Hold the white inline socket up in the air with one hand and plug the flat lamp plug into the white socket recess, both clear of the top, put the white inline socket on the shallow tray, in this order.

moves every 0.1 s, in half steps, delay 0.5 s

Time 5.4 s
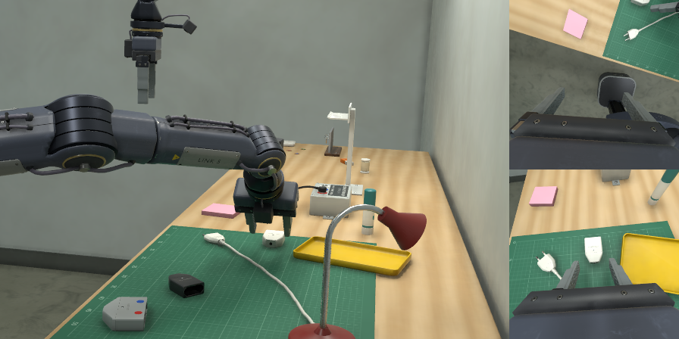C512 R513599576512577563598500481056e441543497 L446543620500600500502500400110e368475614

hold
hold
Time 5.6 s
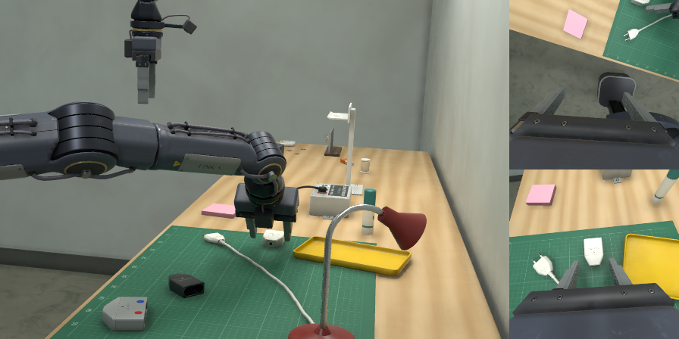C512 R513603579512577563598500481056e440547502 L446543620500600500502500400110e368475614

R498498497500500500460
R498498497500500500460
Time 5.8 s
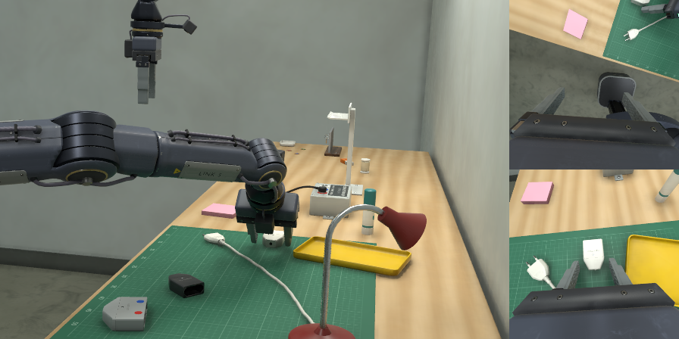C512 R514605581512577563598500481056e440549504 L446543620500600500502500400110e368475614

R497498499500500500460
hold
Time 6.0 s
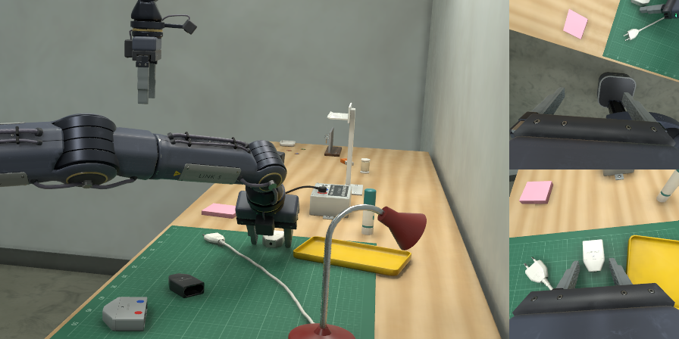C512 R514605581512577563598500481056e440549504 L446543620500600500502500400110e368475614

hold
R498498497502500499460
R498498497502500499490
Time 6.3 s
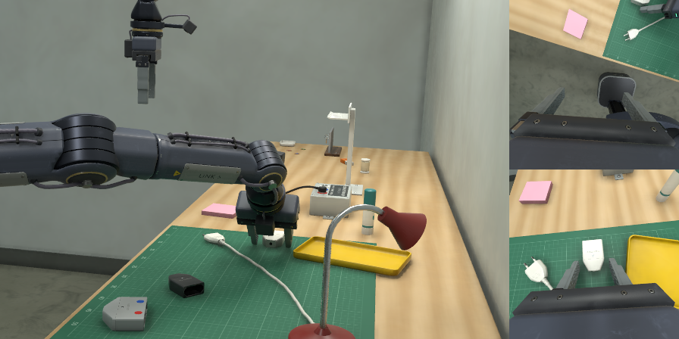C512 R514605581512577563598500481056e440549504 L446543620500600500502500400110e368475614

R498498497500500500490
R496498498500500500490
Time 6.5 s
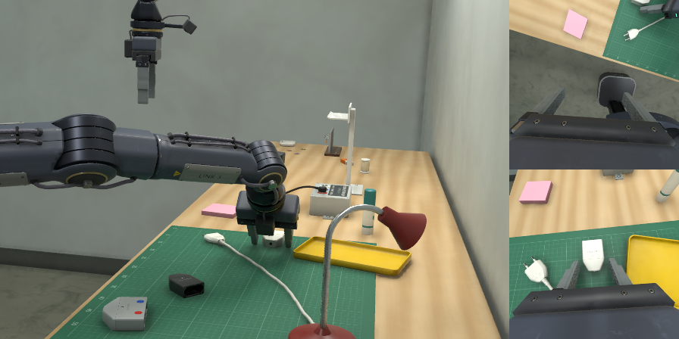C512 R514605581512577563598500481046e440549504 L446543620500600500502500400110e368475614

hold
hold
